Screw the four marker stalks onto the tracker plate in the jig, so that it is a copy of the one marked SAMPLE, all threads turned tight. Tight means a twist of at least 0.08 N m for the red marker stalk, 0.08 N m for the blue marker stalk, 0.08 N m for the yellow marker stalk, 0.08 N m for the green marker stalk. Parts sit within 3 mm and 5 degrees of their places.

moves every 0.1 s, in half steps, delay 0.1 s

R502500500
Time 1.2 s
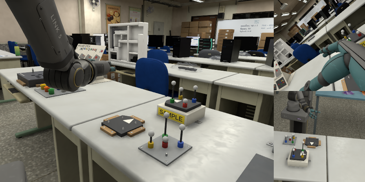C516 R464518400457507590590508543081t513490603i518589604m503590605e456456295

B502504502
B506513508
R500500502 B512525516
B518537523
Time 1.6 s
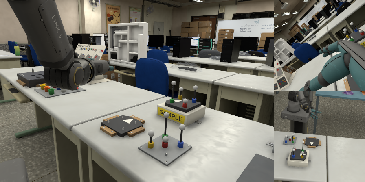C516 R462517404455507589589508544081t513490603i518589604m503590605e456456298

B522547529
B524553533
B525555534
B525554534
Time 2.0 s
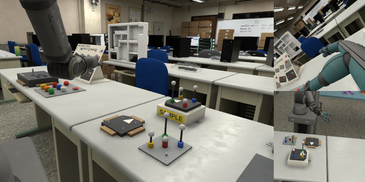C516 R447518430447507585585508552081t513490603i518589604m503590605e450456321

B523550531
B520542526
B515532520
B509519512
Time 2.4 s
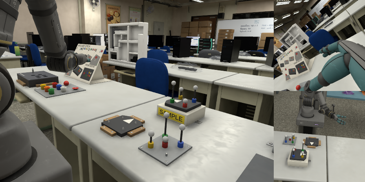C516 R430518453440508580580508559081t513490603i518589604m503590605e442456346

hold
hold
hold
hold
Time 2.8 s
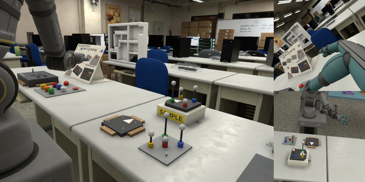C516 R427517456439507579579508560081t513490603i518589604m503590605e440456352

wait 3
R504500500
R510502504498502494500
R524504507495504486500
R540508510491508476500
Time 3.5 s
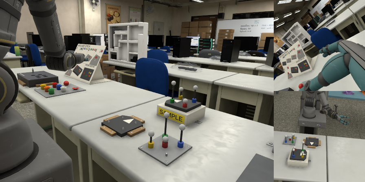C516 R427518456439508579580507560081t513490603i518589604m503590605e440456352

R559514514485512469500
R575516515480514459500e506500494
R593520514474514451500e510500494
R608522509468514443500e510500492
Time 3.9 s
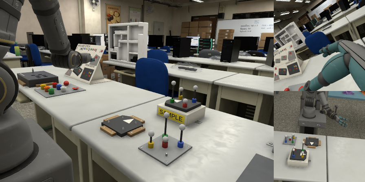C516 R436520458446523581583498555081t513490603i518589604m503590605e441456352

R622524503459512440500e508500492
R632524492453508438500e508500490
R639522480447502436500e508498490
R645518466443496436500e509498488
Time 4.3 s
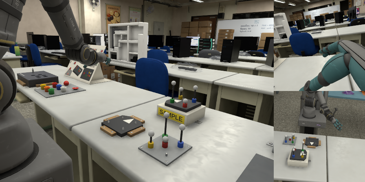C516 R455525459465555576583481552081t513490603i518589604m503590605e442456350

R646512452439490438500e509498488
R642504440438482443500e509500486
R633496428436472449500
R625492415436462455500e509500486
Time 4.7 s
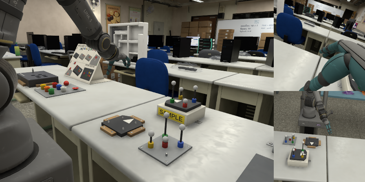C516 R480529452488586550573473563081t513490603i518589604m503590605e444456348

R618496399435450467500e518504489
R607502383435440479500e528508495
R593502374440428491500e534512499
R577494369450420496500e538512498
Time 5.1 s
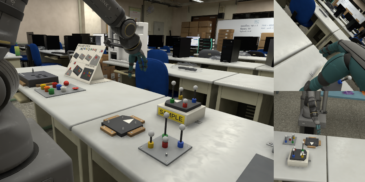C516 R500529435500599514549488587081t513490603i518589604m503590605e447456346

R561482369462414502500e538514498
R549472372472412505500e538514498
R537464378484412507500e536516498
R529458385494416508500e534516499
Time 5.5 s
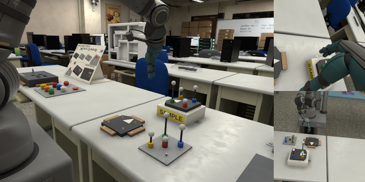C516 R511527413501599489504511599081t513490603i518589604m503590605e453458346

R520456393502420508500e530514499
R514454403506426508500e528514499
R508456416510432508500e526512499
R503458428512442507500e524512499
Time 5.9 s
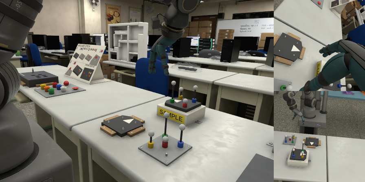C516 R515520394502599489458511590081t513490603i518589604m503590605e458460345

R501464440512452507500e520510497
R500470452510462506500e516508499
R499478466508472504500e512506499
R499486478506482502500
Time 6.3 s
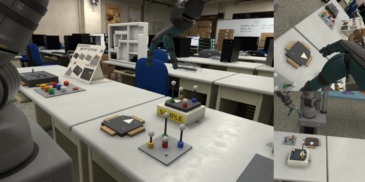C516 R516513384501600497433503574081t513490603i518589604m503590605e461462344

hold
hold
hold
hold
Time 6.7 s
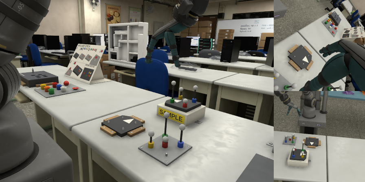C516 R515511381500600500427500569081t513490603i518589604m503590605e461462344

R523504483500498502500t500505501i500495501m500494500
R541508468t500511501i500489501m500489500
R541508468i500488501m500488500
Rt500513500i500488500m500488500
Rt500512500i500489500m500488500
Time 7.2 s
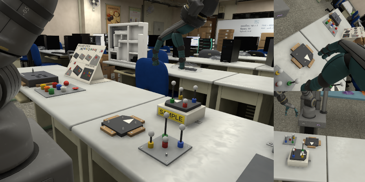C516 R520512377499600500427499568069t513498605i518579606m503580605e466465344

R502500498t500513500i500489500m500488500
Rt500513500i500489500m500488500
Rt500501500i500498500m500497500
R500502500t500504500i500498500m500499500
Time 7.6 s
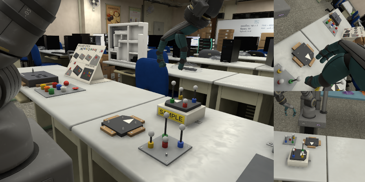C516 R521513376499600500427499568041t513512605i518566606m504566605e467466344

R500510500t500501500i500496500m500497500e500510502
R500524500t500504500i500494500m500495500e500524502
R500540500t500504500m500495500e500540502
R500554500t500502500m500499500e500550500
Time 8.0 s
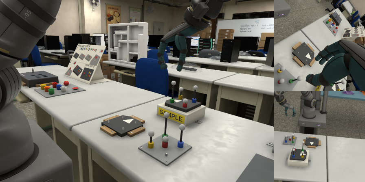C516 R521514376500600500427500568034t513515605i518562606m504562605e467467344

R500564500t500505499i500497499m500499499e500554500
R500562500t500502500i500499500m500499500e500556500
R500560500t500503500i500498500e500556500
R500556500t500502500i500498500m500498500e500556500
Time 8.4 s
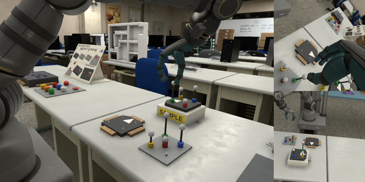C516 R521524376500600500427500568027t513519604i518558605m504560605e467476344

R502556500t499500500i500501500m500499500e500556500
R502554500t500499500e500554500
R500550500t500499500e500554500
R500552500e500554500
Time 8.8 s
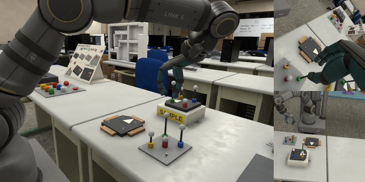C516 R521534376500600500427500568026t513520604i518558605m504559605e467485344

R500552500e500554500
R500548500e500554500
R500538500e500552500
R500522500
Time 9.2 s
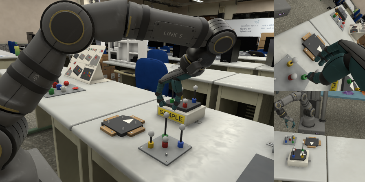C516 R521542376500600500427500568027t513520604i518559605m504559605e467494344

hold
hold
hold
R502534504
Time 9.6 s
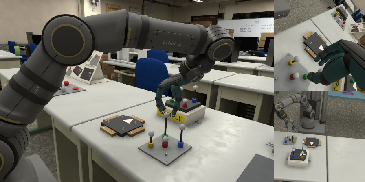C516 R521545376500600500427500568027t513520604i518559605m504559605e466498344

R502564508
R500584506
R500582504
R500558500
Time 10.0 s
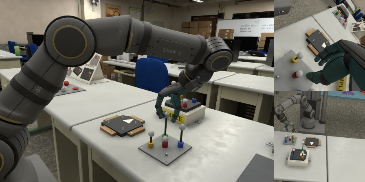C516 R521553377499600500427499568027t513520604i518559605m504559605e467499344

hold
R500510500498502498500
hold
hold
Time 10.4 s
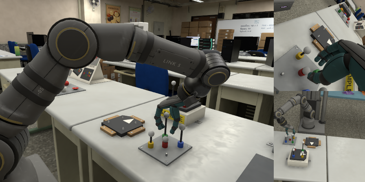C516 R521560377499600500427500568027t513520604i518559605m504559605e468499345

R500500500500500500500
R500508500
R500522500
R500534500
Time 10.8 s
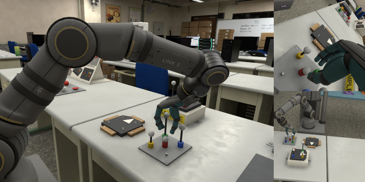C516 R521561377500600499427500569027t513520604i518559605m504559605e468499345

R500536500
R500532500t500502500i500498500
R500524500t500504500i500497500m500499500
R500516500t500502500i500499500
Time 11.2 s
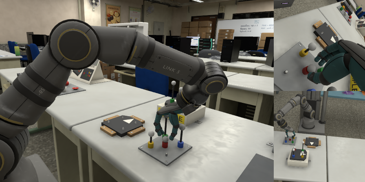C516 R521566377500600500427500569026t513520604i518559605m504559605e469500345

Rt500504499i500497499m500498499
Rt500499500i500501500m500499500
hold
Rt500502501i500496501m500496501
hold
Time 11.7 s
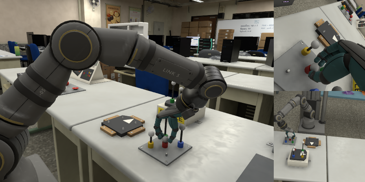C516 R521568377500600500427500569022t513523604i518557605m504557605e469500345

Rt500504500i500494500m500495500
Rt500505500i500493500m500494500
Rt500501500i500497500m500494500
Ri500498499m500495500
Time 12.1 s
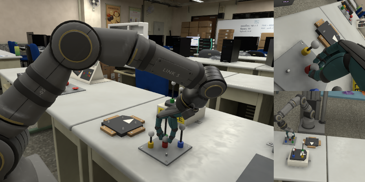C516 R521568377500600500427500569015t513525605i518553606m504552605e469500345

hold
Rt501508498i500493498m500499499
R500496500
R500490500
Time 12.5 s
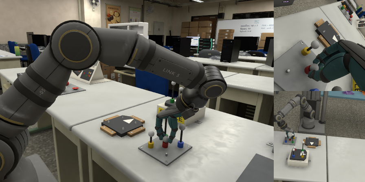C516 R521568377500600500427500569014t513524605i518551606m504549606e469500345

R500480500
R500468500
R500468500
hold
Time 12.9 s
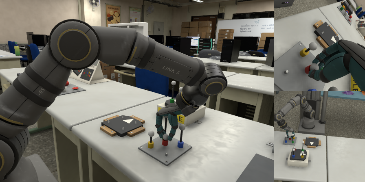C516 R521565377500600500427500568013t513525605i518551606m504549605e469500345

R500490500
hold
R502498500
hold
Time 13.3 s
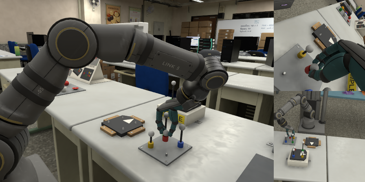C516 R521563377500600500427500569013t513525605i518551606m504549605e468499345

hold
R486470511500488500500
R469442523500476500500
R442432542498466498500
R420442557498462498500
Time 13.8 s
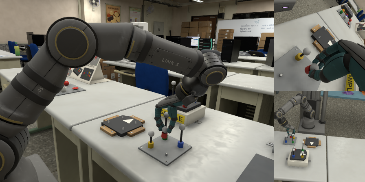C516 R519559379500600500424500564013t513525605i518551606m504549605e467499345

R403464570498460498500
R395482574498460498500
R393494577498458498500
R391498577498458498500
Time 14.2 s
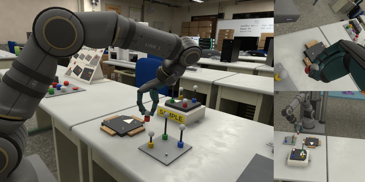C516 R505551389502600499411503546013t513525605i518551606m504549605e459494348

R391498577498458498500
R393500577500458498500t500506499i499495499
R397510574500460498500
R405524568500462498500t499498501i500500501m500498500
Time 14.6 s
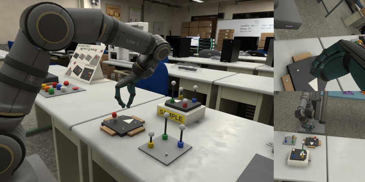C516 R487551402504600498403504523003t513531604i518545605m504549605e452492351

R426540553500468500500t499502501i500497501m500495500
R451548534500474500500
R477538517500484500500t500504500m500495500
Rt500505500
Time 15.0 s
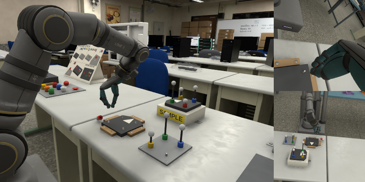C516 R474557412505600499400505504000t512532605i518544606m504545605e451492355

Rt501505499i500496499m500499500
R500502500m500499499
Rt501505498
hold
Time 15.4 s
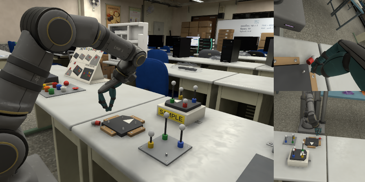C516 R472559413505600499400505500000t512535605i518542606m504543605e451493356

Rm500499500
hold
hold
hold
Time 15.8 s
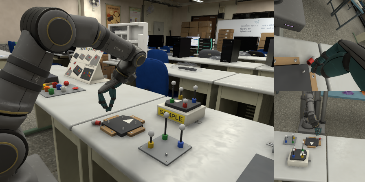C516 R472559413505600499400505500000t512535604i518542605m504542605e451493356

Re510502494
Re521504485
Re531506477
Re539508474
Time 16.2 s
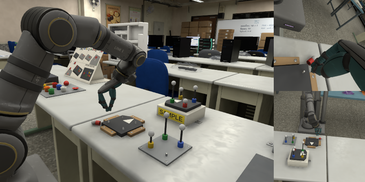C516 R472560413506600499400506500000t512535604i518542605m504542605e452493355

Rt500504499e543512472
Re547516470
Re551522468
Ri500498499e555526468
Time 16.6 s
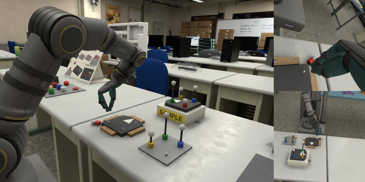C516 R472560413506600499400506500000t512535604i518542605m504542605e459495350

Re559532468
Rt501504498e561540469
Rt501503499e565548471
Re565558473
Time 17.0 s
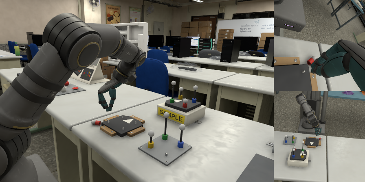C516 R472560413506600499400506500000t512534605i518540605m504542605e468500345

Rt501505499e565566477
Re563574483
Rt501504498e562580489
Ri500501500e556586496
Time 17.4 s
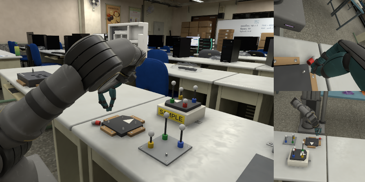C516 R472559413506600499400506500000t512534605i518540605m504542605e479510341

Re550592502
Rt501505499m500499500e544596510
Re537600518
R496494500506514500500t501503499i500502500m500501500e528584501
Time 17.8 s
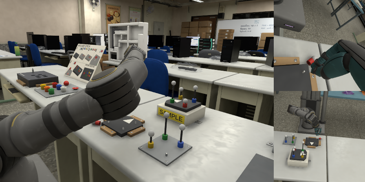C516 R472559413506600499400506500000t512533604i518540605m504541605e488525340

R486482501516536499500t500495500i501511503m500508501
R474476503528564497500t500487500i502516502m500515501
R460478506538584492500t500485500i501515500m500512500e497496386
R450486506543594486500i500513499m500511500e483480373
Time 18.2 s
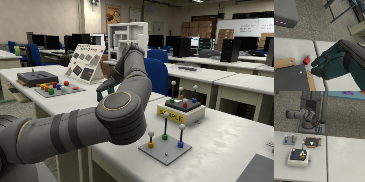C516 R471557414507600505402506517005t512530604i519547607m503548606e492534336

R444494508543598480500t501494500i499508499e465452377
R442500510541600474500e442412394
R440510513539600470500t501500500m500502500e413368424
R442522512533600465500e379330469
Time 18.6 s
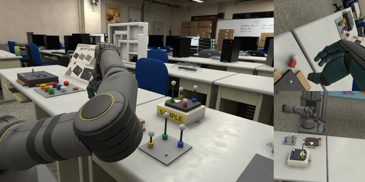C516 R463555416526595519427506568028t512519604i518560606m503558606e487527317

R444536512526598461500i500499500
R451548514518596459500
R461556514512594457500e324360646
R471552515508588458500e317402660
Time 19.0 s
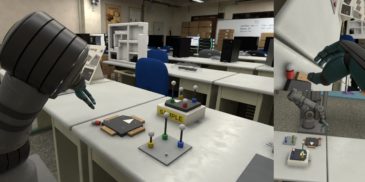C516 R455559417556583509478504598028t513519604i518559606m503559606e465498318

R484540511506572464500e301440632
R492528508503558470500e270476590
R498522506501544478500
R498512506501528486500
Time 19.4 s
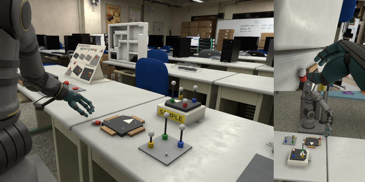C516 R452567418570569481523503597027t513519604i518559606m503559606e432485341

hold
hold
hold
hold
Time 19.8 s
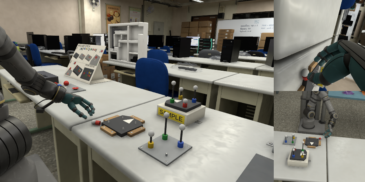C516 R452569419572564473535500594027t513519604i518559606m503559606e413487345

hold
hold
hold
R504500498
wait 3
R508508494
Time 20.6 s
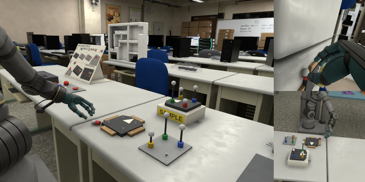C516 R452569419572564473535500594027t513519604i518559606m503559606e413487345

R515518487
R521524485
R523522487
R522518491
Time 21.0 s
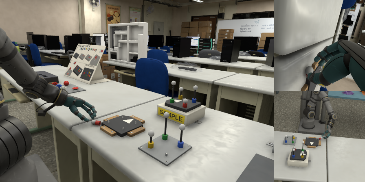C516 R454572417572564473535500594027t513519604i518559606m503559606e412487345

R518514493t500502500i500498500m500498500
R514510495t500504499i499496499m500498499
R510508496t500502500i500499500m500498500
hold
